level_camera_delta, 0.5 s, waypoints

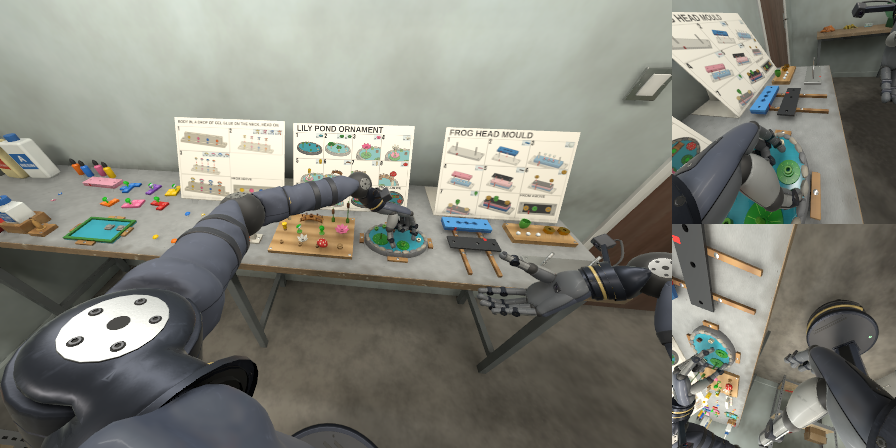R 341 419 296, -92 4 39, 0 99 -11, 96, tips 15 -12 123, 21 106 124, 4 106 125, -13 107 122, -28 104 102. L 206 506 489, 23 87 -43, -91 3 -41, 39, tips 14 -8 124, 15 -80 126, 6 -44 74, -10 -40 66, -21 -39 59. Base. Head 35 42. Camera 548, 0 67 74, 100 0 0

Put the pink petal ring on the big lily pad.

R500500500t500500500 L467474497501468504495t500495500i500500500m500500499r500500500l500499501 B500500500
